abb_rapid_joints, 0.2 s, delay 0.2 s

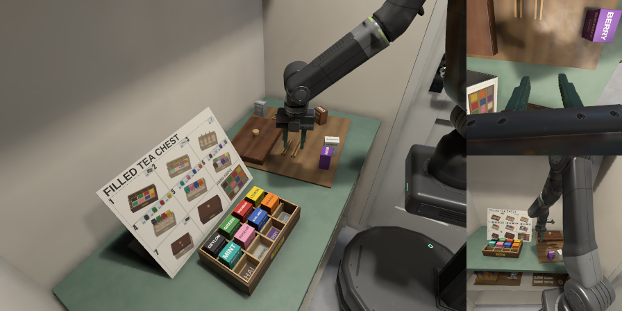R joints -20 36 92 1 51 99, 521 100 141, 0 1 -100, -98 -19 -1, 42. Torso joints 473. Base. Camera 348 755 667, 41 -65 -64, -89 -45 -11
MoveAbsJ [-20.0,36.3,92.2,0.6,51.0,98.7], vmax, fine, tool0;
g_MoveTo 41.6;
Set_torso [472.7];
Set_base [0.0,0.0,0.0];

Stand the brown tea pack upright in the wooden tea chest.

MoveAbsJ [-5.6,35.1,94.8,0.4,50.0,71.9], vmax, fine, tool0;
Set_base [-0.1,0.0,0.0];
